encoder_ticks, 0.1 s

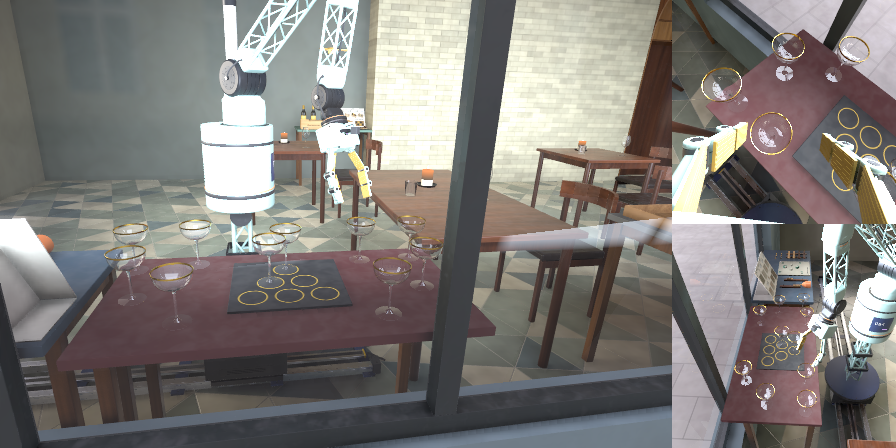R joints 51 47 144 4 -34 -1, 391 -471 994, 22 -33 -92, -81 -58 2, 130. Torso joints 333. Base. Camera 90 -1791 1340, 17 93 -31, 98 -17 3
2632,2578,3688,2092,1661,2037,130,333,0,0,2048

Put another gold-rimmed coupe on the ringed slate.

2622,2606,3677,2055,1638,2048,130,332,0,0,2048
